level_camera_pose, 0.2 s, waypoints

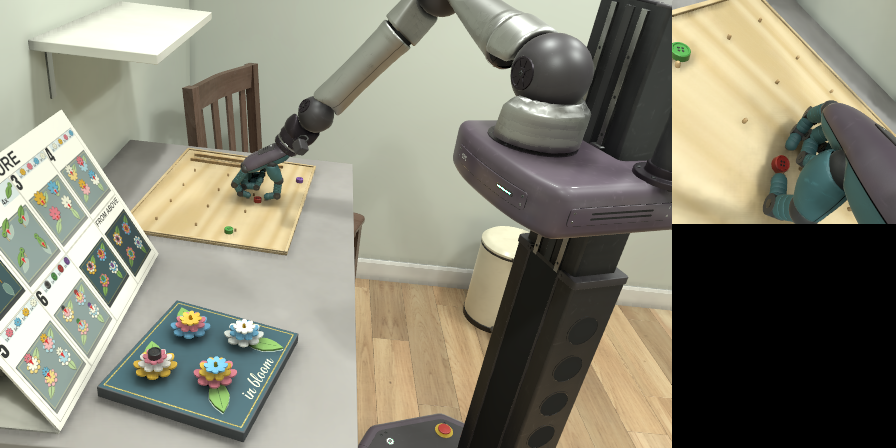R -111 599 1184, 0 100 0, -100 0 -4, 16, tips 18 25 107, 17 68 108, 6 43 74, -10 40 66, -22 39 60. Base. Camera 1429, 5 48 88, 99 -11 0
R472650546500600500400500496016t500500500i500500500m500500500r500500500l500500500 B500500500

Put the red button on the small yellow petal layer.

R472651546500600500400500496016t500500499m501501500
